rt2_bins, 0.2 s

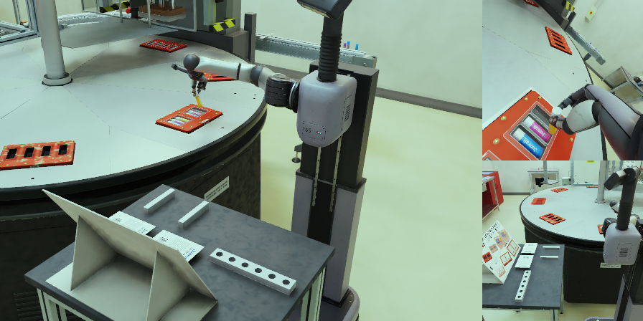R -140 -674 1018, 1 -20 -98, -100 0 -1, 6, tips 13 26 104, 13 52 105, 6 38 52, -8 37 46. Base. Camera 1545 567 1791, -76 -45 -47, -52 85 3

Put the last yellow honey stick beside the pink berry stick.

0 121 128 128 130 128 127 255 128 128 128 128 128 128 128 128 128 128 128 128 128 128 128
